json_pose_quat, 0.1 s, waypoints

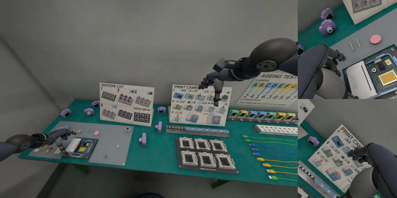R 450 -307 387, 0 0 -100, 100 0 0, 96, tips 15 -12 123, 21 106 124, 4 106 125, -13 107 122, -28 104 102. L 474 434 72, -2 -12 -99, -99 13 0, 64, tips 15 7 124, 15 -100 125, 7 -43 73, -10 -40 63, -21 -39 58. Base. Camera 134 -9 657, 76 -8 -65, -11 -99 0
{"right": {"position": [0.450, -0.307, 0.387], "rotation": [0.000, -0.707, -0.707, 0.000], "gripper": 0.096, "thumb": [0.015, -0.012, 0.123], "index": [0.021, 0.106, 0.124], "middle": [0.004, 0.106, 0.125], "ring": [-0.013, 0.107, 0.122], "little": [-0.028, 0.104, 0.102]}, "left": {"position": [0.474, 0.434, 0.072], "rotation": [0.048, 0.657, -0.752, 0.040], "gripper": 0.064, "thumb": [0.015, 0.007, 0.124], "index": [0.015, -0.100, 0.125], "middle": [0.007, -0.043, 0.073], "ring": [-0.010, -0.040, 0.063], "little": [-0.021, -0.039, 0.058]}, "base": [0.000, 0.000, 0.000]}

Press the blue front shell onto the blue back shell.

{"left": {"position": [0.520, 0.490, 0.072], "rotation": [0.027, 0.898, -0.436, 0.052], "gripper": 0.063, "thumb": [0.015, 0.007, 0.125], "index": [0.015, -0.100, 0.126], "middle": [0.007, -0.044, 0.074], "ring": [-0.010, -0.040, 0.065]}}
